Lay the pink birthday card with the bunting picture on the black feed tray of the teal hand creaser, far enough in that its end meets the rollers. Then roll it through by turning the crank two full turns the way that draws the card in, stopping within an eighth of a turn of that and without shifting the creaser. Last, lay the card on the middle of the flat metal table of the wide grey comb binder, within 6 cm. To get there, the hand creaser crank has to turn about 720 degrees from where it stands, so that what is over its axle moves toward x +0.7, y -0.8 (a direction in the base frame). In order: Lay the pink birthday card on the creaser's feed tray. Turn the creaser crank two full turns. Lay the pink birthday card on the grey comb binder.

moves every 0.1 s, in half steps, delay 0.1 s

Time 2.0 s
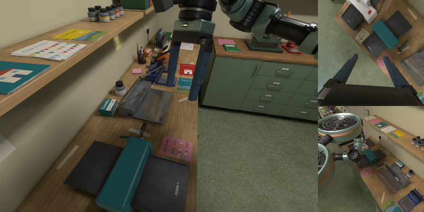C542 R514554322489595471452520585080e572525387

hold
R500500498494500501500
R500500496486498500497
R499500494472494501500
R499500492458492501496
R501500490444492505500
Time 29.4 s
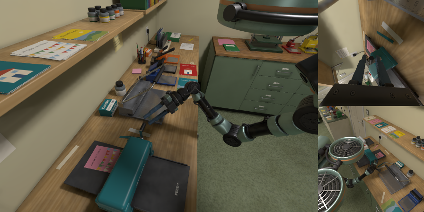C542 R487626364420544459553583485024e591641357

R426552485502486530500
R433550478507486527500
R442548469511484525500
R449544464513484523500
R453542463515484522500
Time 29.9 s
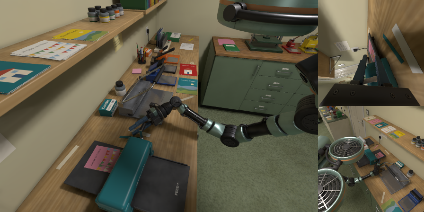C542 R469640358418526449533594496024e587640356

R455540463517484522500
R457538463515486520500
R461530463510488515500
R465520464507490509500
R468510470504494503500
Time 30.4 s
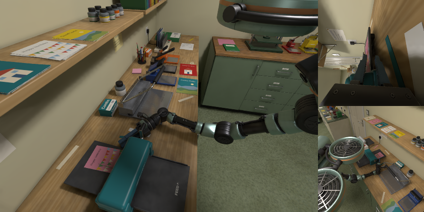C542 R458649347422519440516598511024e577634355

R474502473502496502500
R479500476500496500500
R484500482
R491500491
R498500496
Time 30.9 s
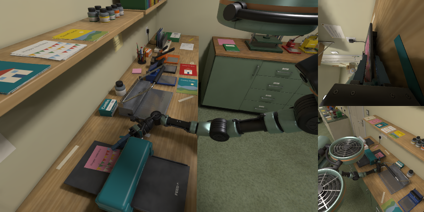C542 R452650341424519437514598512024e570628354

hold
hold
R500504500500500500492
R500508502
hold
hold
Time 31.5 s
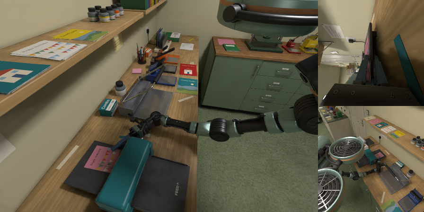C542 R451650341424518437514598512016e569627354

R499504508
R496504515
R495504523502502500500
R493504525502504500500
R491504527500504498500
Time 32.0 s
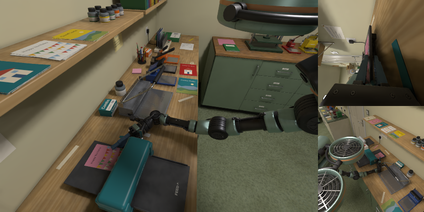C542 R451650343424518438514598512016e568625355

R490504530500504498500
R491504525
R494504519
R497504510500502498500
hold
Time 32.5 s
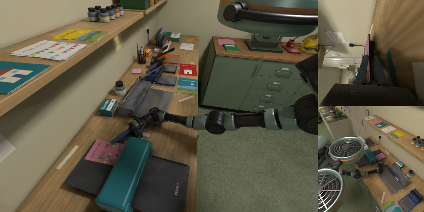C542 R449650350423518439514598512016e564619358

hold
hold
hold
hold
hold
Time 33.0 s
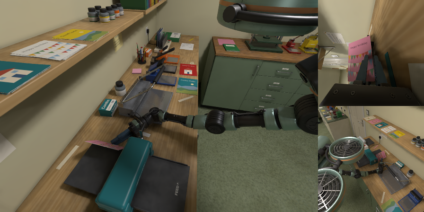C542 R449651350422519440515598511016e564619358

R500498500
hold
R498496500
R498496500
R500496500
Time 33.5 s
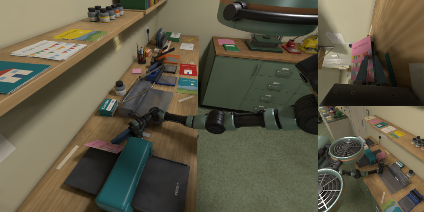C542 R449651351422519440515598512016e564619358

R500496500
R500496500
R500496500
hold
hold
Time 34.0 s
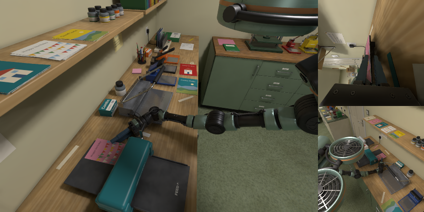C542 R449650350422519440515598512016e565620358

hold
R500498500500500502496
R498496500500500502484
R498492500
R500492500
R500492500
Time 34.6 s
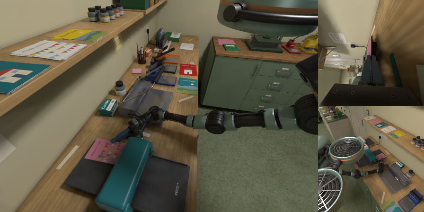C542 R448648351422517440513598511002e565620358

R500490502
R497488506
R496488517502502498500
R505482538502508500500
R519478554502512504500
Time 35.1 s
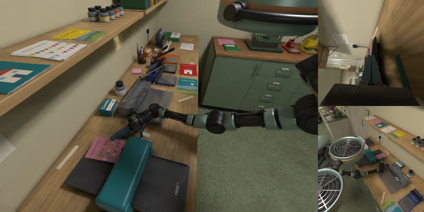C542 R448644352422517440513599511000e565620359

R535476572503518508500
R547474583503520510500
R557474586503518510500
R563478583505514507500
R572482574507506505500
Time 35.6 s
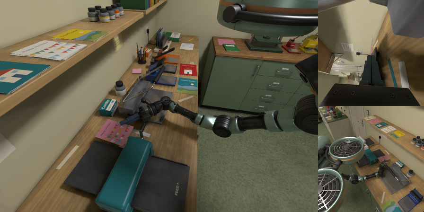C542 R458637372412513454509599512000e579631362

R579484565509498505500
R584486560510494503500
R586488558510492501500
R582492560512494499500
R577494567514496498500
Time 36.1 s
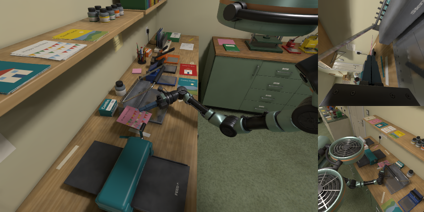C542 R480633390412514455506598521000e590635367

R566498580515500494500e514484531
R554504592517506490500
R544508597519512488500
R540508598519514488500
R535508588517512488500
